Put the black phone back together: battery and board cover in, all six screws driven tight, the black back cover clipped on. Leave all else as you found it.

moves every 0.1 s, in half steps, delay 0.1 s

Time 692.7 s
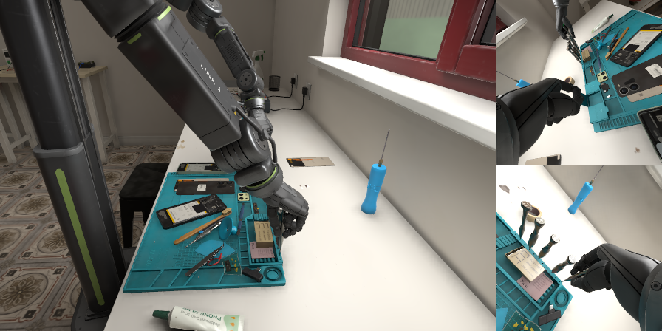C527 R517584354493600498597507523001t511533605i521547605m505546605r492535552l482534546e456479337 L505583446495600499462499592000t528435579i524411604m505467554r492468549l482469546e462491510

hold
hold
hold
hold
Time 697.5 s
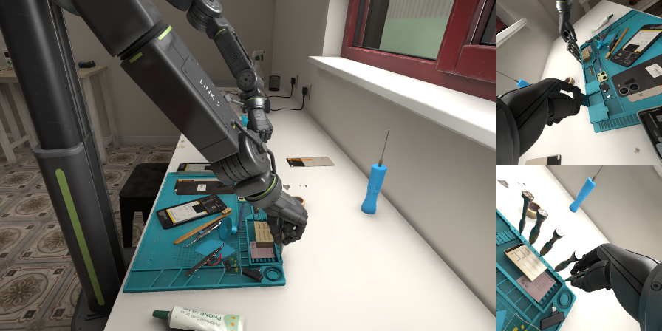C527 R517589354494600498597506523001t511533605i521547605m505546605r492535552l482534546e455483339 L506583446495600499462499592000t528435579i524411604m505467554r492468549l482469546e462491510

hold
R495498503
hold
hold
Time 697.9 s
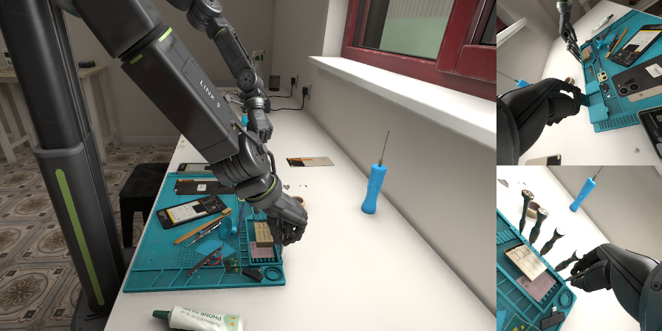C527 R517589354494600498597506524001t512533605i521547605m505546605r492535552l482534546e455483339 L506583446495600499462499592000t528435579i524411604m505467554r492468549l482469546e462491510

hold
hold
Rt500503499i499498500m500499500
Rt500501500i500499500m500499500
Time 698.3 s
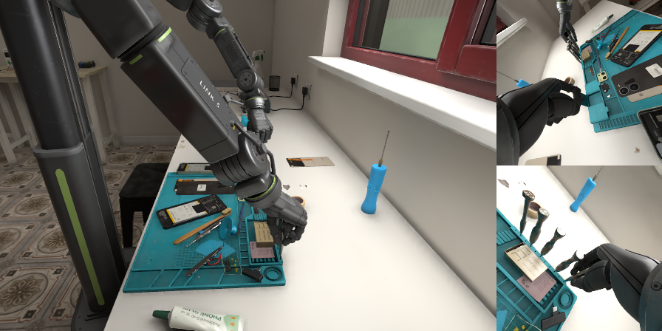C527 R517589354494600498597506524001t511533605i521547606m505546605r492535552l482534546e455483339 L506583446495600499462499592000t528435579i524411604m505467554r492468549l482469546e462491510

Rt500499500i500501500m500501500
Rt500499500m500501500
Rt500498500i500502500m500502500
Rt500497500i500503500m500503500
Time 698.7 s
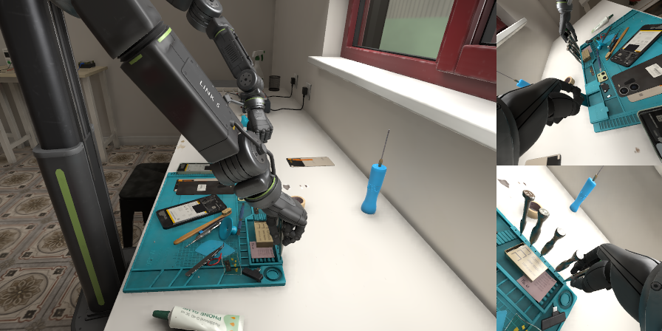C527 R517589354494600498597506524004t511531605i521549606m505547605r492535552l482534546e455483339 L506583447495600499462499592000t528435579i524411604m505467554r492468549l482469546e462491510

Rt500494500i500506500m500507500r500500501l500500501
Rt501490500i499510500m500511500r500500502
Rt501492500i499507500m500508500r500499502l500500501
Rr500499502l500500501
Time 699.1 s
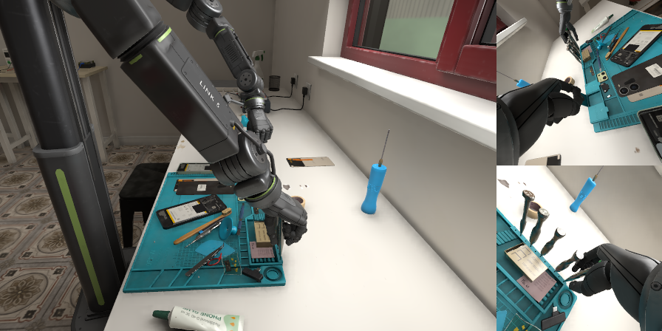C527 R517589354494600498597506524021t512523605i520557606m505556605r492534553l482534547e455483339 L506583447495600499462499592000t528435579i524411604m505467554r492468549l482469546e462491510

Rr500500502l500500501
Rr500500502l500500501
Rl500500501
Rl501499502
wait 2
R498486502
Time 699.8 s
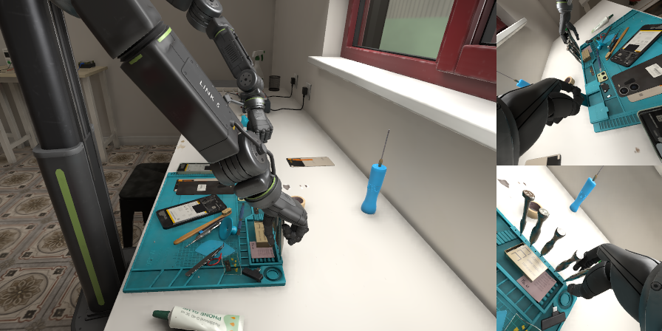C527 R517589354494600498597506524024t512521605i520558606m505557605r492534556l482533550e455483339 L506583447495600499462499592000t528435579i524411604m505467554r492468549l482469546e462491510

R498472502
R498462500
R496458499
R496468501
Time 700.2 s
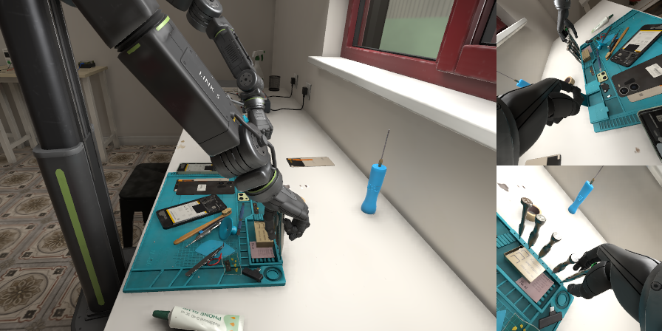C527 R517584354494600498597506524024t512521605i520558606m505557605r492534556l482533550e455479337 L506583446495600499462499592000t528435579i524411604m505467554r492468549l482469546e462491510

hold
hold
hold
hold
R495500505501500494500
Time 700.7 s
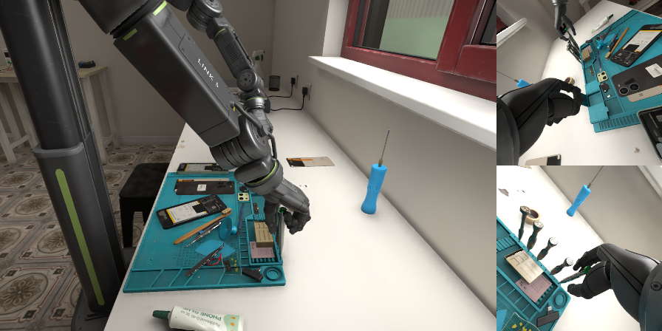C527 R517582354494600498597506524024t512521605i520558606m505557605r492534556l482533550e454477336 L506583447495600499462499592000t528435579i524411604m505467554r492468549l482469546e462491510

R493498505500500490500
R489500506500500486500
R489496502499500484500
R490498500
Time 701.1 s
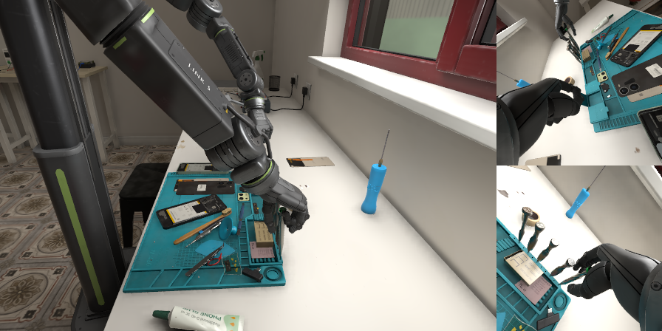C527 R516582355500600499597500524024t512521605i520558606m505557605r492534556l482533550e449481335 L505583447495600499462499592000t528435579i524411604m505467554r492468549l482469546e462491510

hold
R496498499
hold
hold
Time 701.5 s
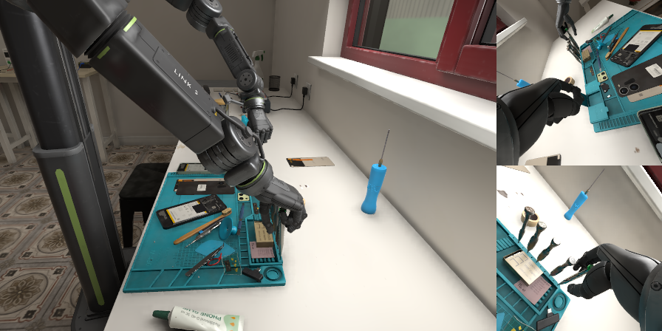C527 R516582354503600498597497524024t512521605i520558606m505557605r492534556l482533550e446482335 L506583447495600499462499592000t528435579i524411604m505467554r492468549l482469546e462491510

hold
Rt501504499i500496499m500498500
Rt501507499i500494499m500495500
Rt500506500i500494500
Rm500495500
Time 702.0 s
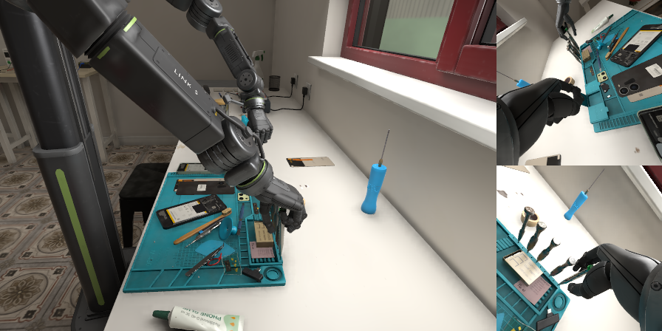C527 R516582354503600498597497524016t513525604i520554605m505554605r492534556l482533550e446482335 L505583446495600499462499592000t528435579i524411604m505467554r492468549l482469546e462491510

Rt500503500i500496500m500495500
Rt500505500i500495500m500495500
Rt500505500i500495500m500495500
Rt500505500i500495500m500495500
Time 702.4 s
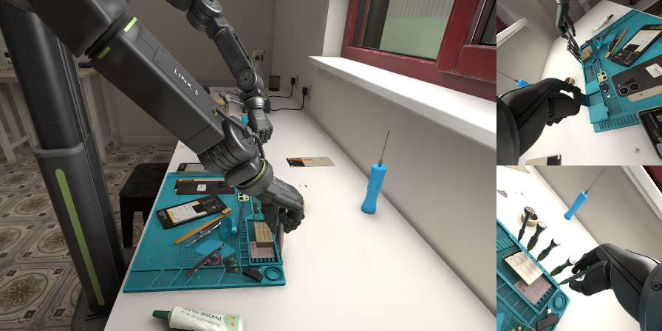C527 R516582354503600498597497524007t513530605i520549606m505549605r492534556l482533550e446482335 L506583446495600499462499592000t528435579i524411604m505467554r492468549l482469546e462491510

Ri500494500m500499500
Rt500504498i499498499m500498499r500500499
Rr500500498l500500498
hold
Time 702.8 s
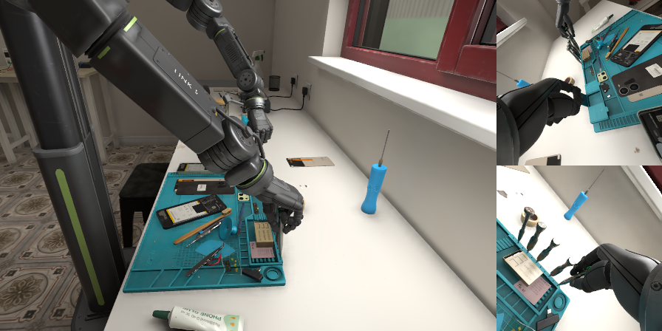C527 R516582354503600498597497524003t512531605i520546606m505547606r492534555l482533550e446482335 L505583447495600499462499592000t528435579i524411604m505467554r492468549l482469546e462491510

Rr500500498
hold
hold
Rr500501498l500501499
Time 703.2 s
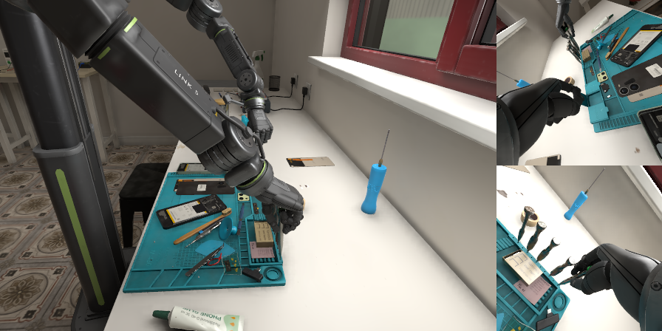C527 R516582354503600498597497524003t512531604i520547605m505547605r492534553l482533548e446482335 L506583446495600499462499592000t528435579i524411604m505467554r492468549l482469546e462491510

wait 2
R498494502
R496490501
R496486501
R496482501
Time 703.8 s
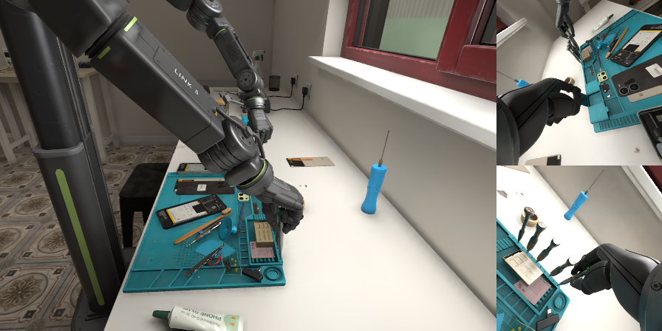C527 R516582354503600498597497524003t512531604i520547605m505548606r492535552l482534547e446482335 L506583446495600499462499592000t528435579i524411604m505467554r492468549l482469546e462491510

R496478501
R495474503
R495474503
R495476503
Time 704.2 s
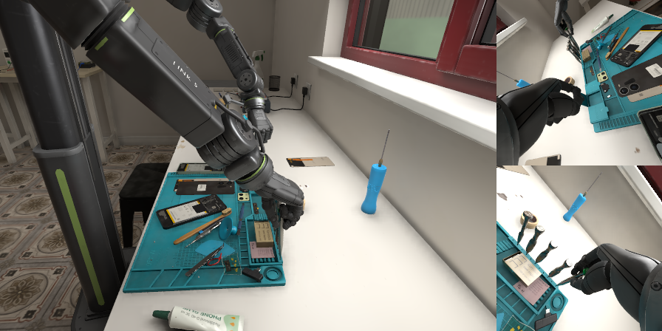C527 R516579355503600498597497524003t512531604i520547605m505548606r492535552l482534547e446479333 L506583446495600499462499592000t528435579i524411604m505467554r492468549l482469546e462491510

hold
R498490502t501501500m500498498
hold
Rm500499499
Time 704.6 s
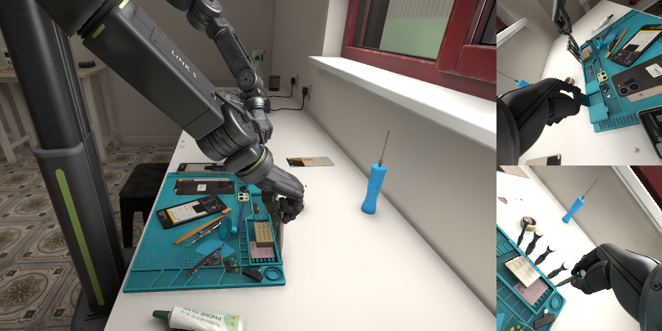C527 R516577355503600498597497524001t513533604i520547605m505546604r492535552l482534547e446477333 L505583447495600499462499592000t528435579i524411604m505467554r492468549l482469546e462491510

hold
hold
Rt500501500
hold
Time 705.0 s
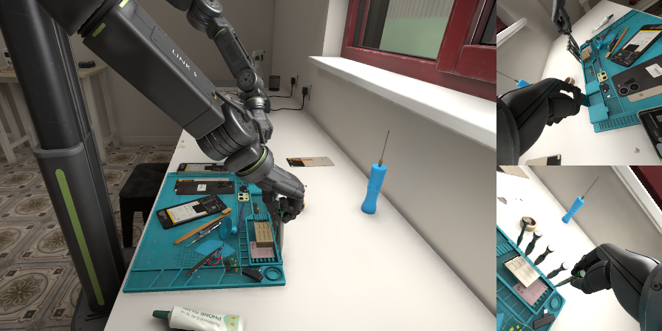C527 R516577355503600498597497524001t513532604i520547605m505546604r492535552l482534547e446477333 L505583446495600499462499592000t528435579i524411604m505467554r492468549l482469546e462491510

hold
R498500502
Rt500500499i500501500
Rt500499500m500501500
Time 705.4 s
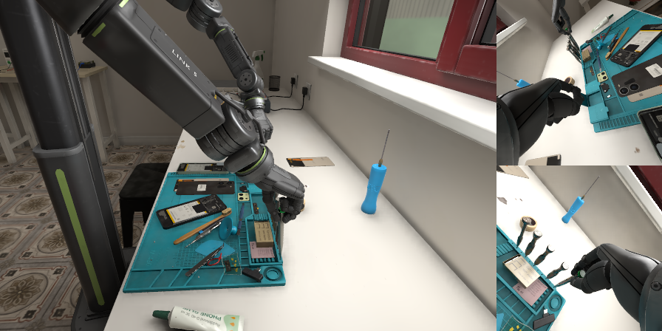C527 R516577355503600498597497524001t513532604i519547605m505546604r492535552l482534547e446477333 L506583447495600499462499592000t528435579i524411604m505467554r492468549l482469546e462491510

R496498501t500498500i500502500m500502500
Rt500497500i500503500m500503500
Rt500496500i500503500m500504500
Rt500491500i500509500m500509500r500500501l500500501
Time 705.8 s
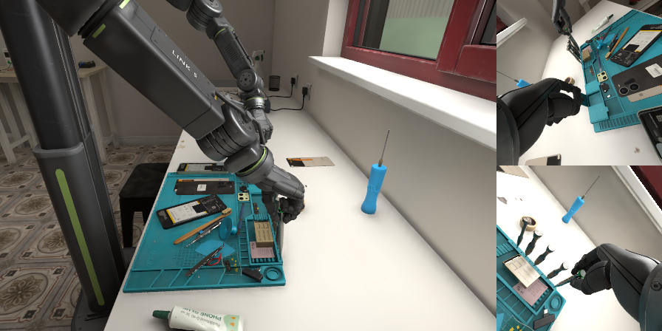C527 R516577355503600498597497524006t513530604i520549605m505548604r492535552l482534547e446477333 L505583447495600499462499592000t528435579i524411604m505467554r492468549l482469546e462491510

Rm500508501r500500502l500499502
Rm500507501
Rr500500502l500499502
hold
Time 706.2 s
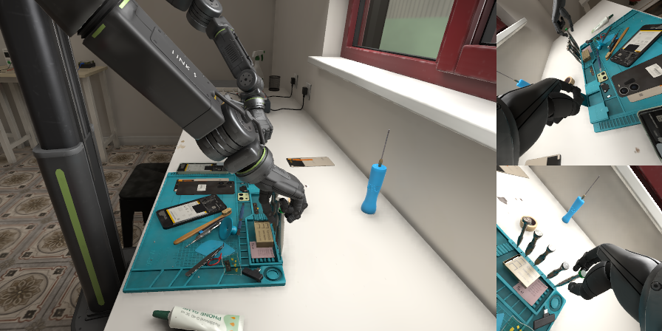C527 R516577355503600498597497524022t513522604i520557605m505557605r492534553l482533549e446477333 L505583446495600499462499592000t528435579i524411604m505467554r492468549l482469546e462491510

Rr500500501
Rr500499501
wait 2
R498504500
R500510498
R502518498502500502500
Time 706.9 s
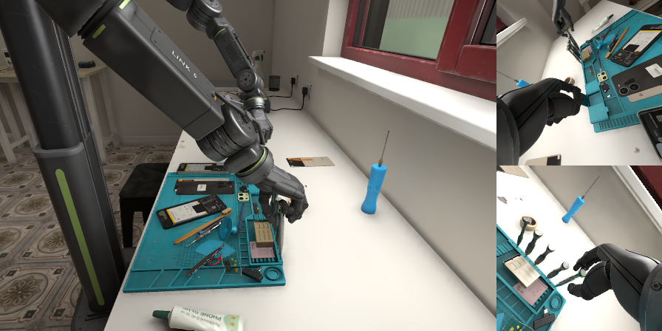C527 R516578354503600498597497524023t513522604i520558605m505558605r492534555l482533550e446478333 L505583447495600499462499592000t528435579i524411604m505467554r492468549l482469546e462491510

R502522498503500505500
R502524498
R502520498501500504500
R500512500
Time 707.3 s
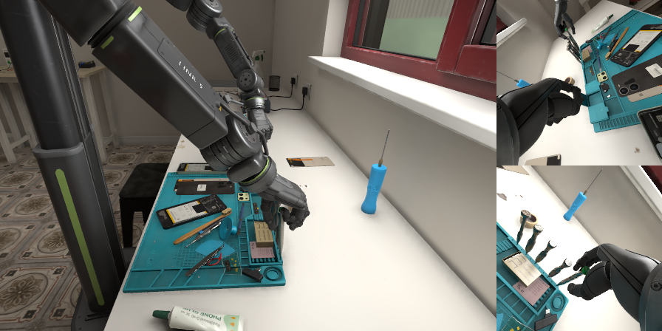C527 R517582354501600500597499524023t513522604i520558605m505558605r492534555l482533550e448480335 L506583446495600499462499592000t528435579i524411604m505467554r492468549l482469546e462491510

hold
hold
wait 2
Rt500503500i500496500m500496500
hold
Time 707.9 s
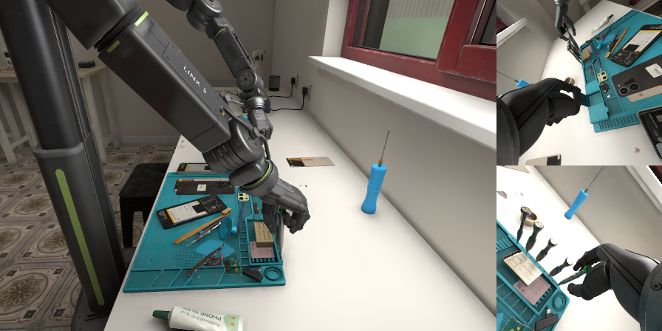C527 R517582354500600500597500524023t513522604i520558605m505558605r492534555l482533550e449480335 L505583447495600499462499592000t528435579i524411604m505467554r492468549l482469546e462491510

Ri500496500m500495500
Rt500503500i500495500m500495500
Rm500495500
Rt500502501i500495500m500495500
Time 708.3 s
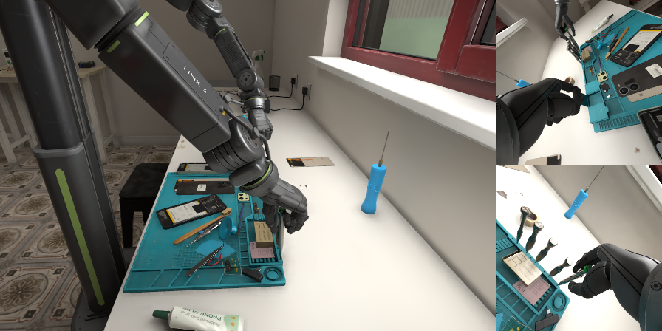C527 R517582354500600500597500524014t513525604i520552605m505552605r492534555l482533550e449480335 L505583447495600499462499592000t528435579i524411604m505467554r492468549l482469546e462491510

Rt500503501i500495500m500495500
Rt500503500i500495500m500495500
Rt500505500i500495500m500495500
Rt500506500i500499500m500495500
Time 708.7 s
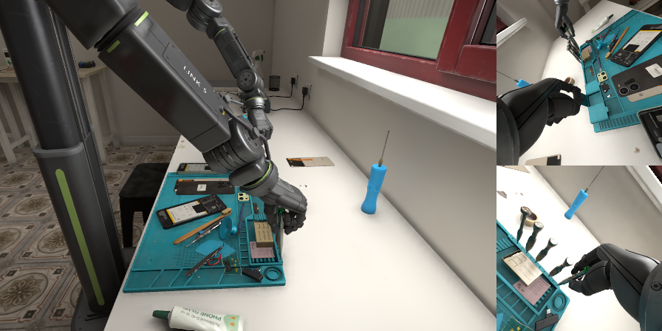C527 R517582354500600500597500524006t513528605i520547606m505546605r492534555l482533550e449480335 L506583447495600499462499592000t528435579i524411604m505467554r492468549l482469546e462491510

Rt500503499i500498499m500500499
Rt500503498i499497498m500501499r500501499l501500499
Rt501505498i499493498m500498499r500500498l501501498
hold
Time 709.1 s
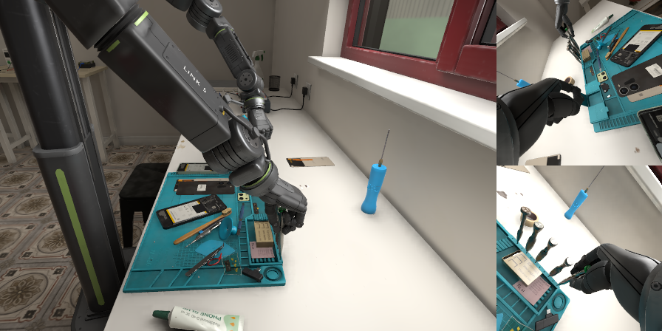C527 R517582354500600500597500524003t512530604i520547606m505544604r492534555l482533549e449480335 L505583447495600499462499592000t528435579i524411604m505467554r492468549l482469546e462491510

Ri499494499r500500498
hold
hold
hold
